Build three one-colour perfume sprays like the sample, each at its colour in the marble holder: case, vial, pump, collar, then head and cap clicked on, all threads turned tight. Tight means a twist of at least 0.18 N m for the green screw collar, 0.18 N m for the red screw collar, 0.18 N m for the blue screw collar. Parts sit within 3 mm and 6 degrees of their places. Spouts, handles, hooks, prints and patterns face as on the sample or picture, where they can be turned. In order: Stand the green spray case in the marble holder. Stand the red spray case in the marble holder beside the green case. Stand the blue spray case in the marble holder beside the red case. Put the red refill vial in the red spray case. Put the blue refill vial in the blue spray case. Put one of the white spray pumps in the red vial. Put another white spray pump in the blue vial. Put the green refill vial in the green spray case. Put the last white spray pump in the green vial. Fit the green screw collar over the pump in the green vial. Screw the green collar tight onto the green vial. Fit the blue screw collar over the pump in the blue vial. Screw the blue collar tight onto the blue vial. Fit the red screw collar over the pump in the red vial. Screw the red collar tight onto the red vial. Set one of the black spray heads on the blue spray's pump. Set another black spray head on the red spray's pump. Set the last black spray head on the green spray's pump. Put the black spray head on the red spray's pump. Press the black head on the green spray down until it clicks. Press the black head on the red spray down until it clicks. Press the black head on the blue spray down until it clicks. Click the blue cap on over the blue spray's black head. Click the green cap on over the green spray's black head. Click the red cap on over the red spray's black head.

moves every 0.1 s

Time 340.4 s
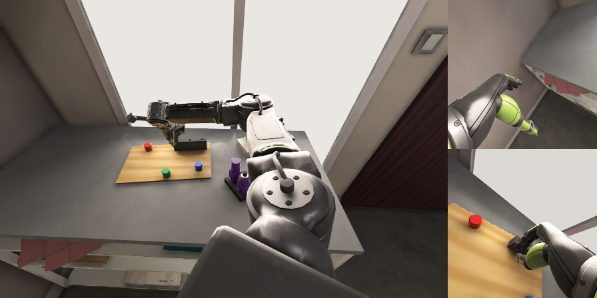C541 R447618403500600501500499600008t515534624i524556625m507559625r490542559l478540554e520562362 L362582271500600500589500455096t515512623i521394624m504394625r487393622l472396602e396580199 E437541

R538492505500482499500
R538491505500483500500
R539492505500482500500
R540492506499482500500
R539492506500482500500
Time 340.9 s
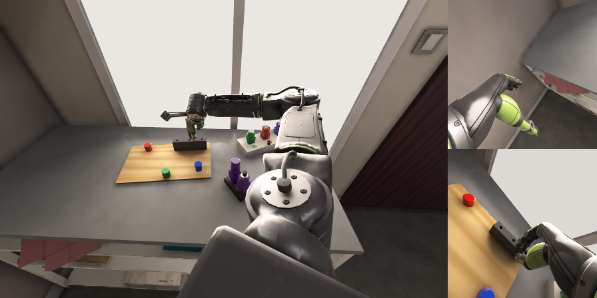C541 R468614407500600501466499594008t515534624i524556625m507559625r490542559l478540554e546556358 L362582271500600500589500455096t515512623i521394624m504394625r487393622l472396602e396580199 E437541

R539492506500482500500
R539492505500482500500
R539492506500482500500
R539492506500482500500
R539492506500483500500
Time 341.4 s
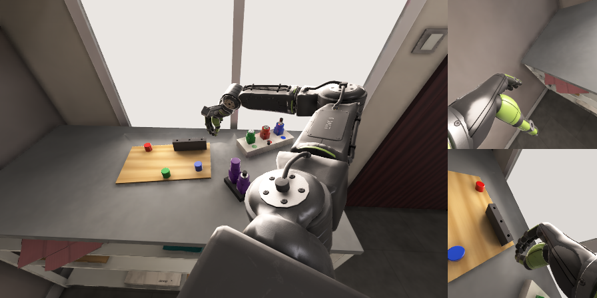C541 R489611411499600502436498577008t515534624i524556625m507559625r490542559l478540554e565549348 L362582271500600500589500455096t515512623i521394624m504394625r487393622l472396602e396580199 E437541

R539492506500482500500
R539492507500482499500
R539492507500482499500t502507498i499497499m499496498l500500499
R538492506500482500500
R538492505500481500500
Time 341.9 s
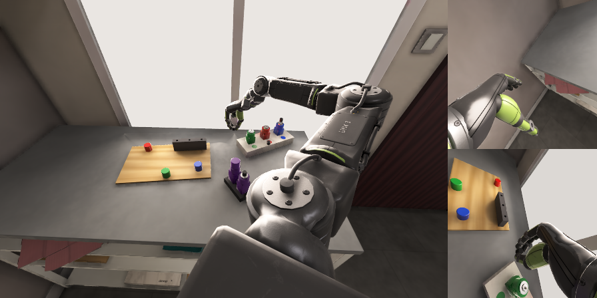C541 R511607416499600502414498551008t516534624i524556626m506558625r490542559l478540553e573548342 L362582271500600500589500455096t515512623i521394624m504394625r487393622l472396602e396580199 E437541

R538492505501481500500
R536492505501483500500
R533494505500484500500t500506499m500498500
R523500503500488499500t500505499i499497499r500500501l501500501
R514504502500493499500
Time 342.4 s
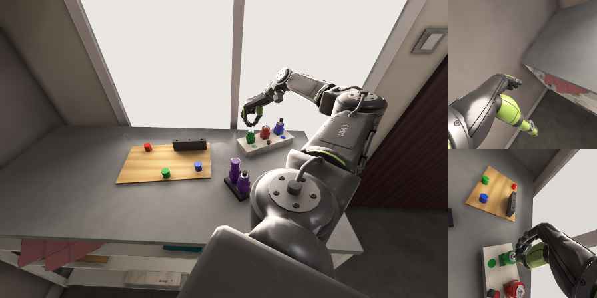C541 R527606418498600502403498526008t516534625i524557626m506559626r490542559l478540554e572551342 L362582271500600500589500455096t515512623i521394624m504394625r487393622l472396602e396580199 E437541

R506503500
R502500499
hold
hold
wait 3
R500499499501498500500
